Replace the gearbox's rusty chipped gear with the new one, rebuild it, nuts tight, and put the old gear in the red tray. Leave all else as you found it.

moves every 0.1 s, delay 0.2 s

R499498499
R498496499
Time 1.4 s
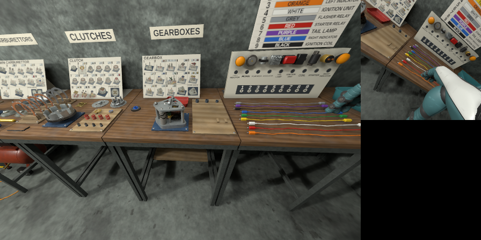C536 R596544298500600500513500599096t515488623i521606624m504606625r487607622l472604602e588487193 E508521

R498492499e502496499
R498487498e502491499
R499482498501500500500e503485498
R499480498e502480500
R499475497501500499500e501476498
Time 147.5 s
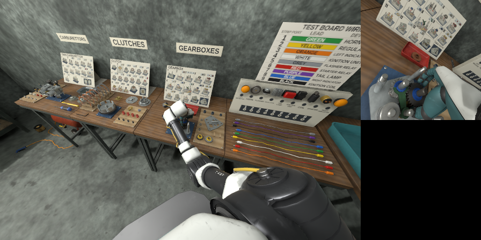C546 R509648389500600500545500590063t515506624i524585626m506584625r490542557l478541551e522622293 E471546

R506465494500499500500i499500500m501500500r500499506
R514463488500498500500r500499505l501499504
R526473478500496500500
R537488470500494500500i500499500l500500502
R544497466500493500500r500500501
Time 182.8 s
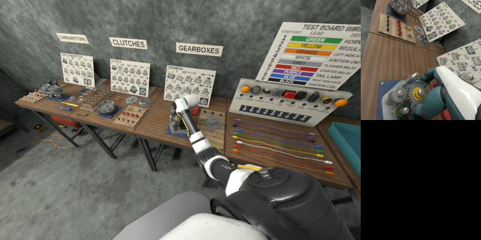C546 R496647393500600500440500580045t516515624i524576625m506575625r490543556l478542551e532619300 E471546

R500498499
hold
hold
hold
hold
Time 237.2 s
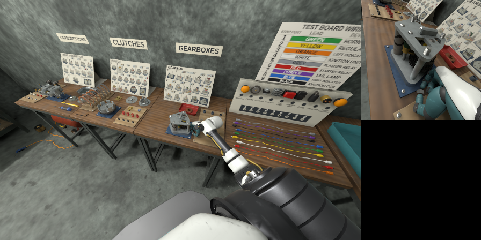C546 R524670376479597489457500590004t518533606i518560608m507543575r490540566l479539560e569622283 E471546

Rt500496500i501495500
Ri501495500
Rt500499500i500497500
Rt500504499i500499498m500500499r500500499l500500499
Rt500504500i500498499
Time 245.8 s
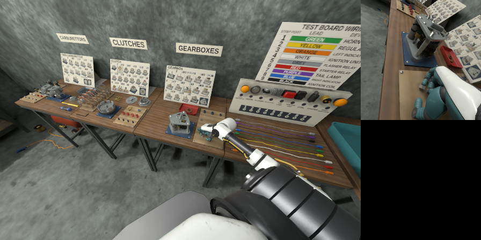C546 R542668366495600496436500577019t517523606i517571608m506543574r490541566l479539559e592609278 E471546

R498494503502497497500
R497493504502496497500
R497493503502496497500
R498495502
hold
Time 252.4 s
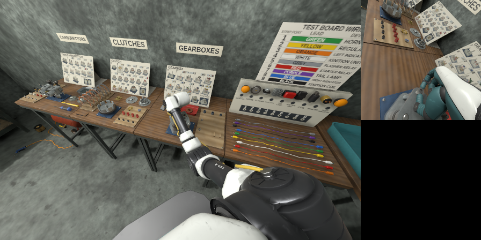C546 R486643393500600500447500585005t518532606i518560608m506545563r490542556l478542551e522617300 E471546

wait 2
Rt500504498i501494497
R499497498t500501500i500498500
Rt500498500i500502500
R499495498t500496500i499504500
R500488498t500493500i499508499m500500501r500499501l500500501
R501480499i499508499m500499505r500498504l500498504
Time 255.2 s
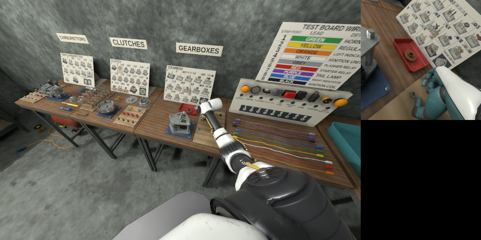C546 R544664408500600500484500599016t518525607i517569608m506543574r491540566l479539559e555614304 E471546

hold
R499498499
hold
R499501500500501500500
R499507500500502500500
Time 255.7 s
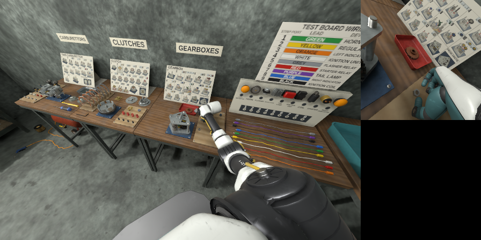C546 R544665408500600500484500599016t518525607i517569608m506543574r491540566l479539559e554614304 E471546

R499510500500502499500
R500511499
R500507499
hold
hold
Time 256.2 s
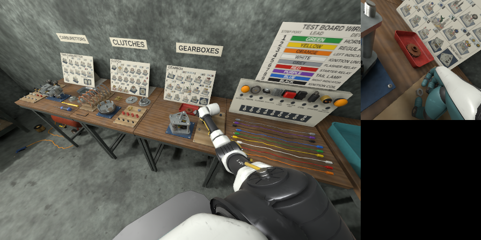C546 R544670409501600500487500599016t518525607i517569608m506543574r491540566l479539559e551614305 E471546

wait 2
Rt500505500i501495500
hold
Ri501495500
Rt500502500i500495500
Rt500501500i500495500
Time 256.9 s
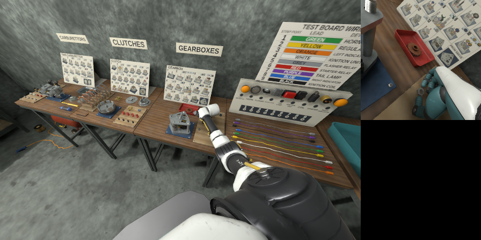C546 R544670409501600500487500599009t518529607i518564608m506543574r491540566l479539559e551614305 E471546

Rt500502500i500495500
Rt500503500i501495500
Rt500501499i500499499
Rt500503497i501496497m500500498r499500498l500500499
Rt501506496i501494496m500500497r500500497l500500497
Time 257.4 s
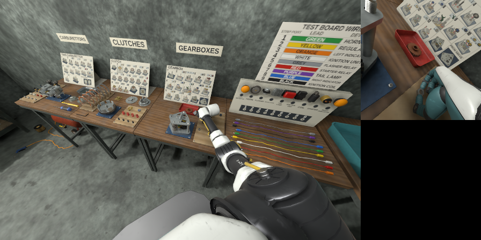C546 R543670409501600500487500599006t518531607i518560609m506543574r491540566l479539559e551614305 E471546

R500497498m500500497
R499490498t500507497i501491496m500500497r500500497
R500482499m500500497r500500497l501501498
R500473499i502491496m500500497l501501498
R500466499500500501500m500500497r500500497l501501498
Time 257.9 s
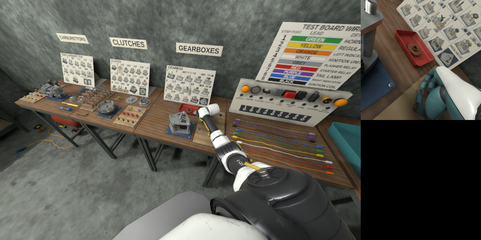C546 R543668409500600500487500599005t518532606i518560608m506544571r490540562l479540556e552614305 E471546

R500457498m500500497l500500498
R499449498m500500497r500501497l500500498
R496445498500498500500
R491448498500494500500m500500497l500501498
R483464496500488500500r499501498
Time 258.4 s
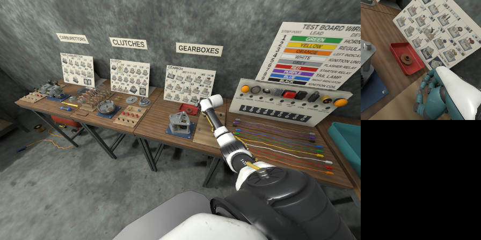C546 R543648409500600500486500599005t518532606i519560608m506544566r491541558l479541553e558611306 E471546

R475482495500484500500
R472494495499482500500m500501499r499501499
R471496495500481500500
R471498494500480500500
R471498494500480500500
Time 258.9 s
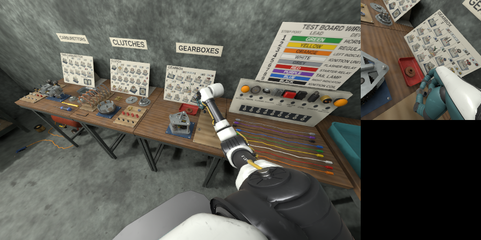C546 R533636407500600500463500593005t518532606i519560608m506544563r490542556l478541551e555609309 E471546

R471498494500481500500
R471498494500481500500
R472498495500481500500
R473498495500482501500
R476499495500484501500
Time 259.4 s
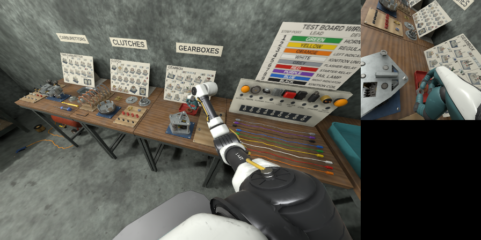C546 R517636405501600500430500572005t518532606i519560608m506545563r490542556l478541551e547607313 E471546

R481500495500487500500
R488506496500492500500
R494512497500496500500
R498509498
R499502499
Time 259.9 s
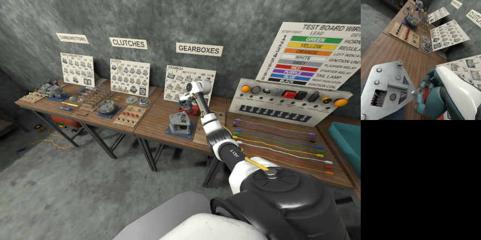C546 R508639403500600500418500557005t518532606i519560608m506545563r490542556l478541551e541606314 E471546

hold
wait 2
R500499498
R500501498
R500503499
R499503499t501506497r500501499
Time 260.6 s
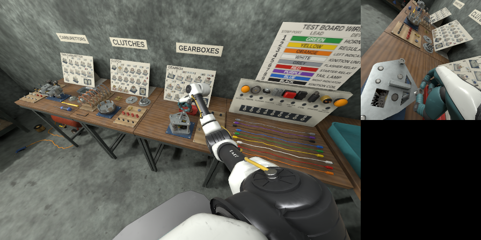C546 R508641403500600500418500557005t518532606i519560608m506545563r490542556l478541551e541606314 E471546

R499503499
R499503498
R500502498
hold
hold
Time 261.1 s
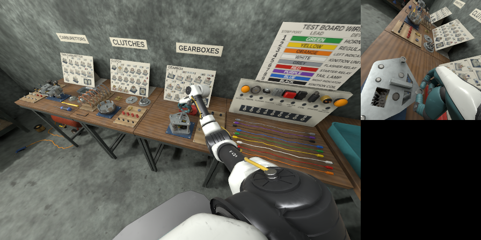C546 R508643404500600500418500557005t519532607i519560608m506545563r490543556l478542551e541606314 E471546

Rt500503499i500495498
R499498498t501500500i500499500
Rt500498500i500502500
R500496498t500495501i500504500
R499488498t499492499i499509499m500499503r500499502l500499502
R500480498i499508499m500500506r500498506l500499504
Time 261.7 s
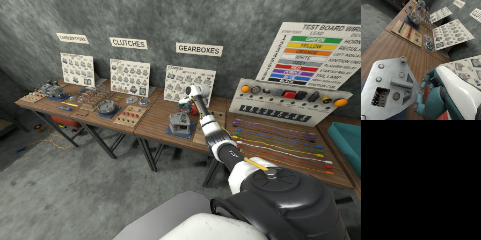C546 R508643403500600500418500557008t519530607i519562608m506545563r490543556l478542551e541606314 E471546

R501480498500501500500t499498499i499505499m500500506r500499504l500499503
R504486496500504500500m500500506r500498504l501499505
R509492493500508500500m500500505r500499505
R515496489500512500500m500499504l501499504
R519498486500515500500m500500503r500501503l500500502
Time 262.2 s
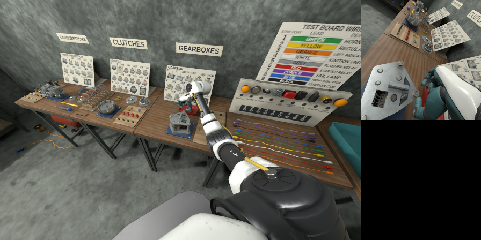C546 R510636402500600500421500561016t518525606i517569607m506544571r490540562l479540557e544607313 E471546

R521498484500517500500r500500502
R522498483500519500500r500500501l500500501
R522498483500519500500
R522499484500519500500
R522499484500518500500
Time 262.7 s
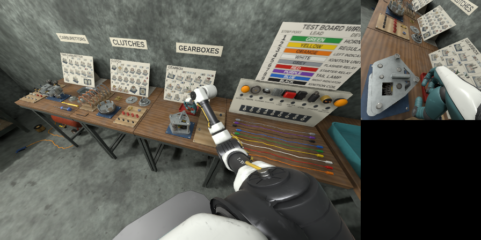C546 R521636395500600500444500583016t518525606i517569607m506544574r490540566l478539559e556614303 E471546

R521499484500518500500
R522499483500519499500
R521505484500518499500
R520515485500517500500
R514532490500512500500
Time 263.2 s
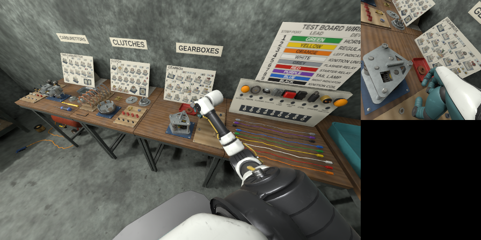C546 R531636388500600501471500596016t518525606i517569607m506544574r490540566l478539560e568617294 E471546

R506545495499506500500
R501549497
R499544499
R499534499
R499523499
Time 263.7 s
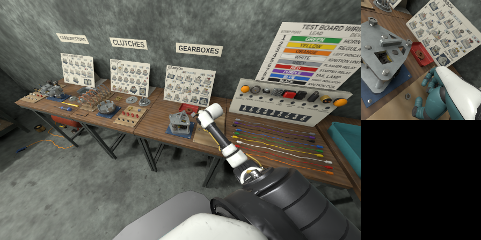C546 R536658384500600499485501599016t518525606i517569607m506544574r490540566l479539560e566622286 E471546

R500510499
hold
R499499499
hold
hold
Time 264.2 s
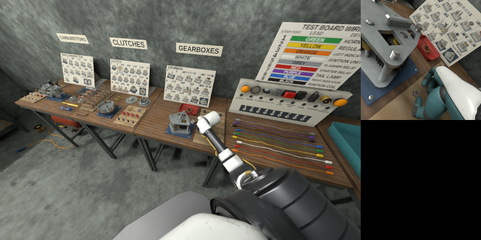C546 R536665384500600500485500599016t518525606i517569607m506544574r490540566l479539560e564624284 E471546

hold
hold
R499498500
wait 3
R499503499501502500500
R499508499501504500500
R500512499500504499500
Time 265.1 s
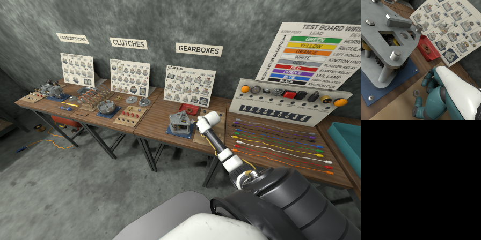C546 R536666385500600500487500599016t518525606i517569607m506544574r490540566l479539560e564624284 E471546

R499511500
R499507500
hold
hold
hold
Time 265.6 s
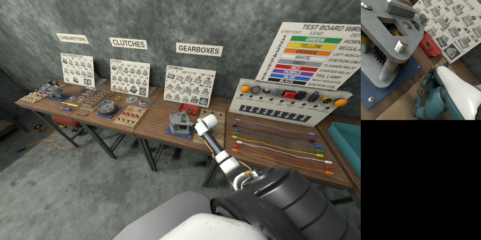C546 R536670385500600500490500599016t518525606i517569607m506544574r490540566l479539560e561625283 E471546

Rt500505500i500495500
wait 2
Ri501495500
Rt500501500
Rt500497500i501495500
Ri500495500
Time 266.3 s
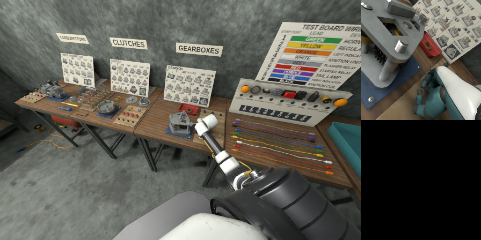C546 R536670385500600500490500599008t518530606i518563608m506544574r490540566l479539560e561625283 E471546

hold
Rt500498500i500495500
Rt500501500i500499500
Rt500504499i500498498m500500499r500500499l500500499
Rt501508498i501496497m500500497r500500497l501500497
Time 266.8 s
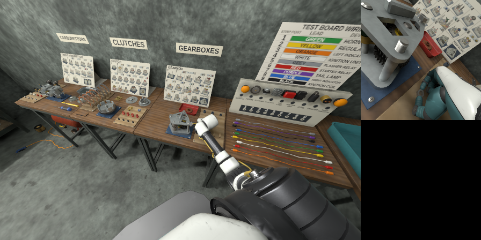C546 R536670385500600500490500599008t517527606i518557608m507544574r490540566l479539560e561625283 E471546

Rt500508497i501494496
Rm500500497r500500497
R500494499t500506497i502490495m500500497r500500497l501500498
R500487499i502490496m500500497l501500498
R500477499m500500497r500500497l500500498
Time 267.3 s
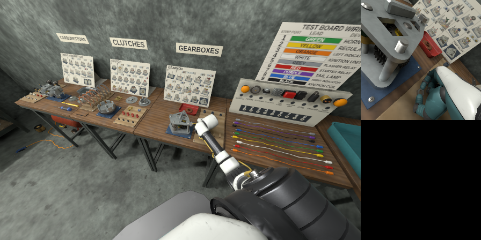C546 R536670385500600500490500599005t518531607i518559608m507544570r490540562l479539556e561625283 E471546

R499469499m500500497r500500497l500500498
R499460499
R499450499i501490494m500500497r500501498l500501498
R496445498500498501500
R491445497500495500500m500500497r500501498l500501498
